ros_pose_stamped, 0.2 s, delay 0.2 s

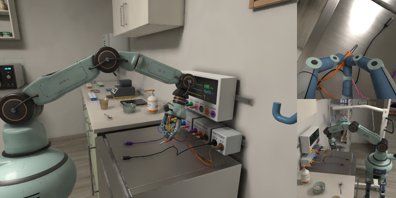R -183 -561 123, -14 37 -92, 99 -1 -16, 6, tips 0 -13 146, 5 3 143, -10 8 145. Base. Camera -850 -195 483, 90 -36 -24, -37 -93 0
pose: {position: {x: -0.1831, y: -0.5611, z: 0.1227}, orientation: {x: -0.707, y: -0.677, z: -0.081, w: 0.188}}
gripper: {position: 0.0055}
thumb: {thumb_x: 0.0000, thumb_y: -0.0134, thumb_z: 0.1458}
index: {index_x: 0.0052, index_y: 0.0029, index_z: 0.1426}
middle: {middle_x: -0.0099, middle_y: 0.0083, middle_z: 0.1455}
base: {forward: 0.0000, left: 0.0000, turn_left: 0.000}

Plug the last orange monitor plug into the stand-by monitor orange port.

pose: {position: {x: -0.1776, y: -0.5783, z: 0.1410}, orientation: {x: -0.838, y: -0.532, z: -0.002, w: 0.124}}
gripper: {position: 0.0000}
thumb: {thumb_x: 0.0000, thumb_y: -0.0078, thumb_z: 0.1435}
index: {index_x: 0.0047, index_y: 0.0032, index_z: 0.1431}
middle: {middle_x: -0.0052, middle_y: 0.0022, middle_z: 0.1425}
